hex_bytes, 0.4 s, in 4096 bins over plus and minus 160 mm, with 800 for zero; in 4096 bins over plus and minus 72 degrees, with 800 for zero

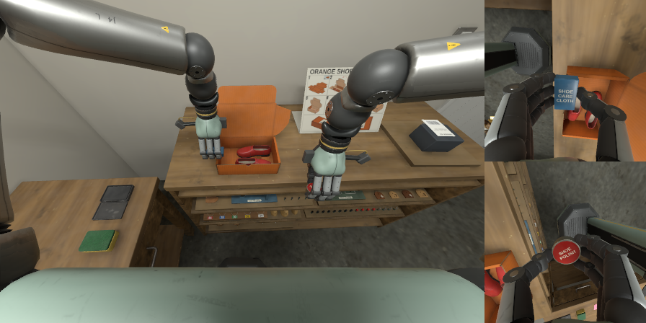R 209 421 223, 1 98 -21, -1 -21 -98, 40, tips 0 -28 145, 23 23 146, 0 30 147, -23 20 145. L -102 432 377, -1 100 -6, -2 6 100, 31, tips 0 26 144, 23 -23 146, 0 -23 146, -23 -23 147. Base. Head 0 53. Camera 594, 0 80 60, 100 0 0

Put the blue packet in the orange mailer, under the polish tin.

806800801800800800CCC8008008008008008008008008008008008005D6B6D9657B17F9801DEE800800800800800800800800800800800800800800800800800
